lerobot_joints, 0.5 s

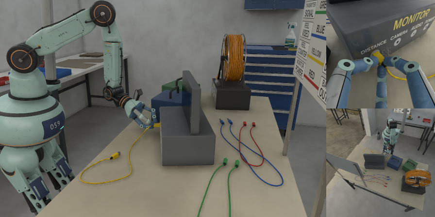R joints -24 51 127 44 -71 117, 514 71 51, 86 -32 -40, -48 -78 -41, 10, tips 0 -13 144, 10 9 147, -10 8 147. Torso joints 297. Base. Camera 843 -911 493, -26 90 -34, 96 27 0
{"j1.pos": -24.3, "j2.pos": 51.1, "j3.pos": 126.6, "j4.pos": 44.3, "j5.pos": -70.9, "j6.pos": 117.4, "grip.pos": 7, "thumb_x.pos": 0.0, "thumb_y.pos": -13.1, "thumb_z.pos": 144.4, "index_x.pos": 10.1, "index_y.pos": 9.1, "index_z.pos": 146.6, "middle_x.pos": -9.7, "middle_y.pos": 8.0, "middle_z.pos": 146.7, "t1.pos": 297.1, "forward.pos": 0.0, "left.pos": 0.0, "turn_left.pos": 0.0}

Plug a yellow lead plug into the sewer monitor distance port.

{"j1.pos": -24.3, "j2.pos": 51.3, "j3.pos": 126.9, "j4.pos": 43.6, "j5.pos": -71.6, "j6.pos": 118.0, "grip.pos": 0, "thumb_x.pos": 0.0, "thumb_y.pos": -12.7, "thumb_z.pos": 144.2, "index_x.pos": 2.5, "index_y.pos": 1.8, "index_z.pos": 142.7, "middle_x.pos": -2.9, "middle_y.pos": 1.7, "middle_z.pos": 142.9, "t1.pos": 297.3, "forward.pos": 0.1, "left.pos": 0.0, "turn_left.pos": 0.0}
